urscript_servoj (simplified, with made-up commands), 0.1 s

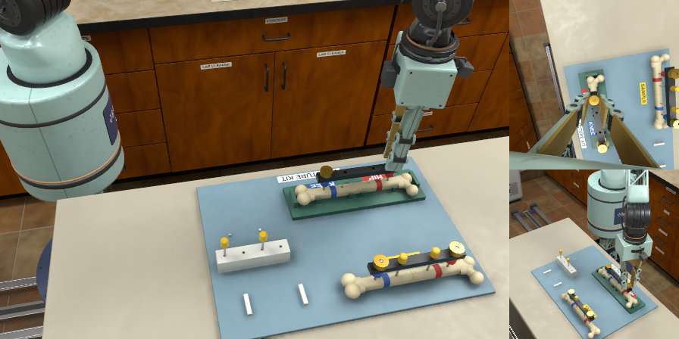R joints 32 42 93 0 45 165, 736 -434 115, -1 0 -100, -28 -96 0, 25. Torso joints 221. Base. Camera 330 -1070 775, 13 69 -71, 98 -18 1
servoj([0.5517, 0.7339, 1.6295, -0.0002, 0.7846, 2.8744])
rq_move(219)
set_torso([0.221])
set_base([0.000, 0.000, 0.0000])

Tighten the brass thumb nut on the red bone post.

servoj([0.5519, 0.7335, 1.6324, 0.0000, 0.7802, 2.9025])
rq_move(198)
